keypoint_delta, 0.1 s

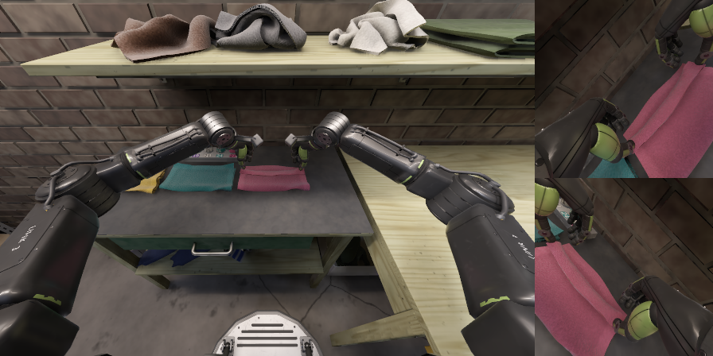R 114 424 495, -1 100 0, -30 -1 95, 27, tips 15 26 124, 21 68 125, 4 68 125, -13 65 122, -28 68 109. L -79 422 500, 0 100 2, -32 2 -95, 25, tips 15 -27 124, 21 -68 125, 4 -66 126, -13 -68 122, -28 -68 109. Base. Head 0 45. Camera 1278, 0 71 70, 100 0 0

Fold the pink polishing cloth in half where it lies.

R504500488495501510501499503t500499500i500501500m499500500r500499500l500500500 L497500489506501511499499502t500496499i500502499m500502499r500502500l500502500 B500500500 E499500
